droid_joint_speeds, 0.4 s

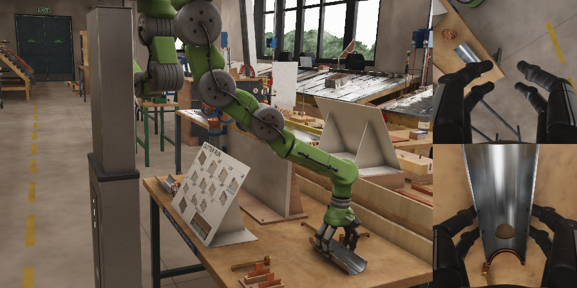R joints 10 16 28 20 158 76 -30, 521 -278 33, -1 0 -100, -100 3 1, 66, tips 19 -43 147, 18 39 146, -18 40 146, -18 -42 146. L joints 97 -23 87 50 116 152 -16, 32 590 352, 0 0 -100, -82 57 0, 33, tips 19 24 146, 18 -25 147, -18 -24 147, -18 24 147. Torso joints 820. Base. Camera -300 -1245 647, 38 90 -22, 92 -38 2

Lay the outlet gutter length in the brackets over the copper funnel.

[0.00, -0.28, 0.38, 0.13, -0.10, 0.28, -0.10, 0.60, 0.000, -0.023, 0.006, 0.000, 0.028, 0.017, 0.000, 0.030, 0.016, 0.000, -0.027, 0.017, 0.00, 0.00, 0.00, 0.00, 0.00, 0.00, 0.00, 0.74, 0.000, 0.000, 0.000, 0.000, 0.000, 0.000, 0.000, 0.000, 0.000, 0.000, 0.000, 0.000, 0.000, 0.000, 0.000, 0.000]
